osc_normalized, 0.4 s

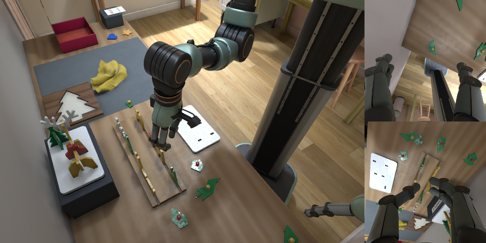R 498 -222 251, 4 -2 -100, 100 8 4, 18, tips 0 -19 144, 12 16 145, -12 16 145. L 470 219 247, 0 0 -100, 0 -100 0, 126, tips 0 75 145, 12 -74 147, -12 -74 147. Base. Camera 778 23 762, -53 -37 -76, -58 81 0

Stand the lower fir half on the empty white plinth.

[-0.035, 0.021, -0.472, 0.022, -0.027, -0.451, 0.65, 0.000, 0.000, 0.000, 0.000, 0.000, 0.000, 0.000, 0.000, 0.000, 0.000, 0.000, 0.000, 0.000, 0.000, 0.000, -1.00, 0.000, 0.000, 0.000, 0.000, 0.000, 0.000, 0.000, 0.000, 0.000, 0.000, 0.000, 0.000]
